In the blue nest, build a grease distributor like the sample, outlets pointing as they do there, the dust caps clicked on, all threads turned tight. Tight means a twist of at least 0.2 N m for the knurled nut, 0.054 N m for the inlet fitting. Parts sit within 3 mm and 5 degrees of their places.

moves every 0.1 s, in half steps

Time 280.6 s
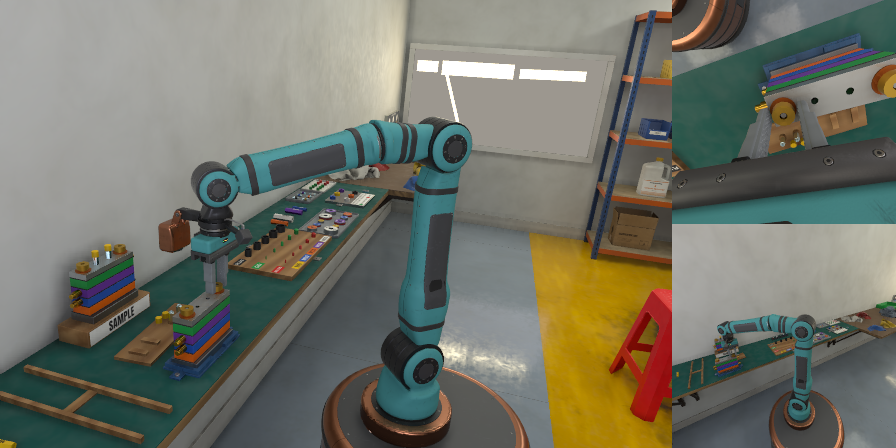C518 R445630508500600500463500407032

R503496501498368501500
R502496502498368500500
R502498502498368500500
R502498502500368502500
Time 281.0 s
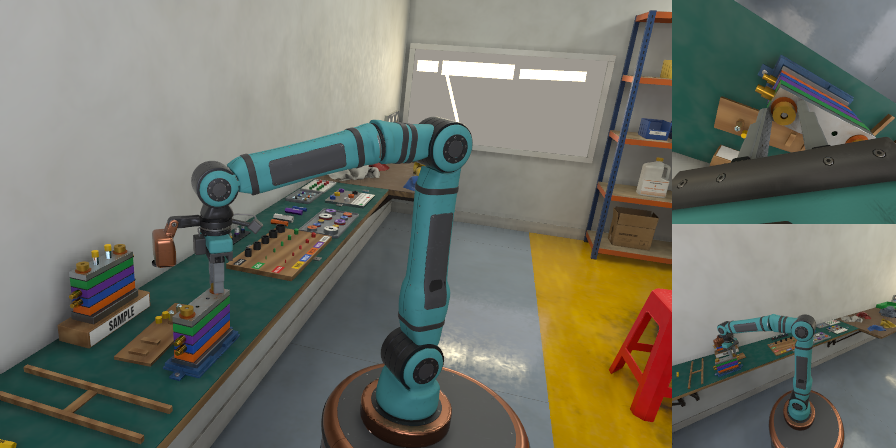C518 R445630508500600500550500414032

R502498501499368502500
R502498501500390500500
R501498501500428500468
R501498502500466500500
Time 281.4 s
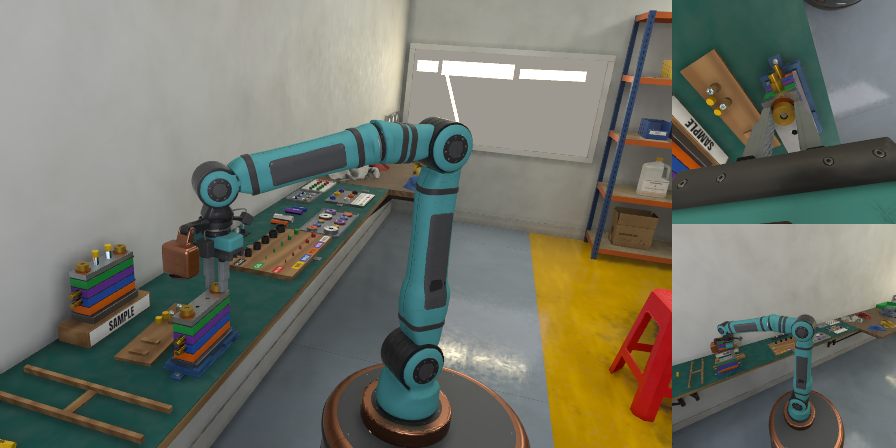C518 R445630508500600500591500458025

R501498502500488500500
hold
hold
R503498501500528500500
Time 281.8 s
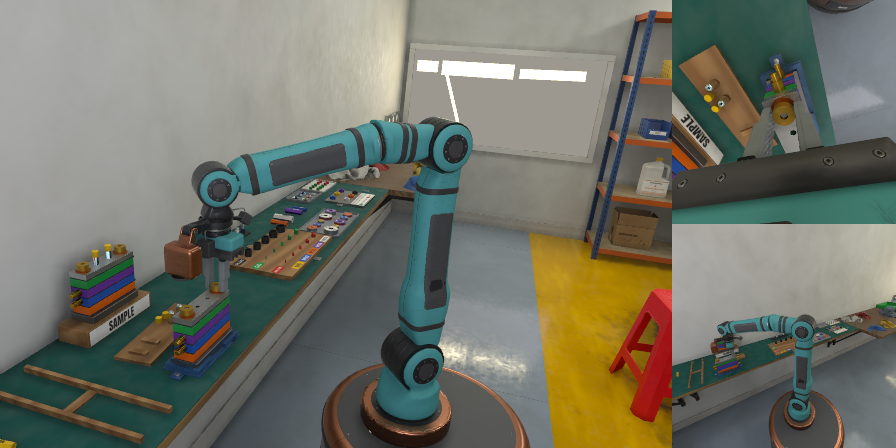C518 R445630508500600500592500460025

R503498501500568500500
R503498501500606500500
R501498502500622500500
R501498501500626500500
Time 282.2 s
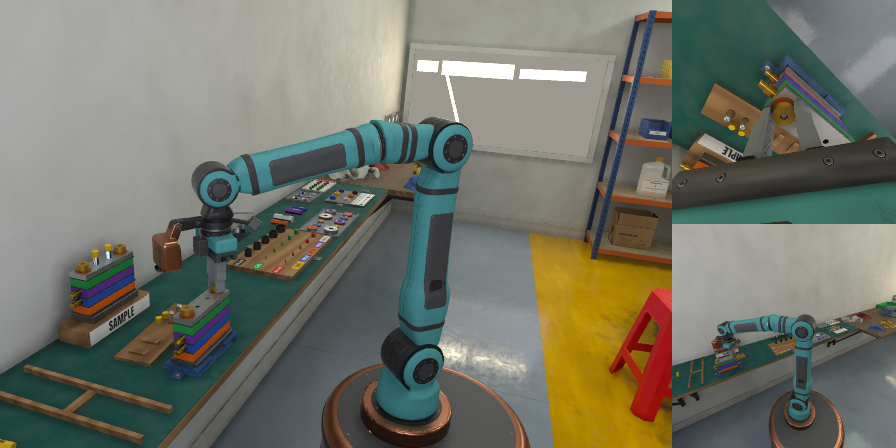C518 R445630508500600500552500415025

R502498501500626500500
R502498501500626500500
R502498501500626500500
R502498500500626500500
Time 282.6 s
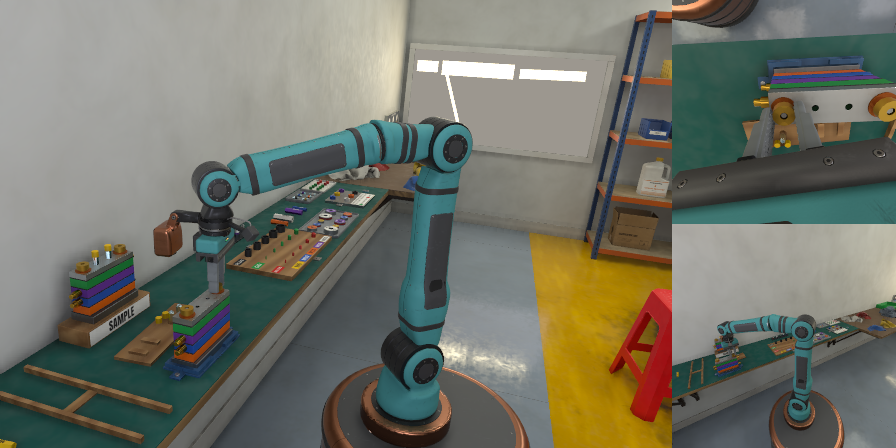C518 R445630508500600500488500401025

R502498502500626500500
R503498501500626500500
R501498502500626500500
R501498502500628500500
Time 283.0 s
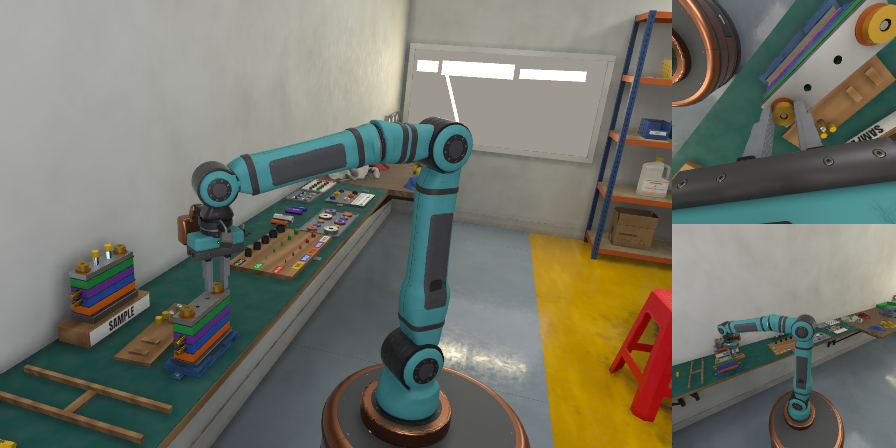C518 R445630508500600500417500444025

R502498501500628500500
R502498501500628500500
R502498501500626500500
R502498500500626500500
